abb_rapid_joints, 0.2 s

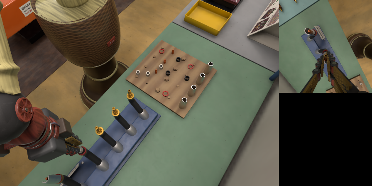R joints 45 28 23 74 0 55 -105, 502 -477 211, 0 0 -100, -86 50 0, 7. Torso joints 266. Camera 719 -423 711, -29 33 -90, 82 58 -5
MoveAbsJ [45.3,27.6,22.8,74.3,-0.1,55.1,-105.0], vmax, fine, tool0;
g_MoveTo 6.5;
Set_torso [265.8];

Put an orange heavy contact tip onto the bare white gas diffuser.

MoveAbsJ [45.4,27.9,23.0,74.3,-0.1,54.7,-105.0], vmax, fine, tool0;
g_MoveTo 0.3;
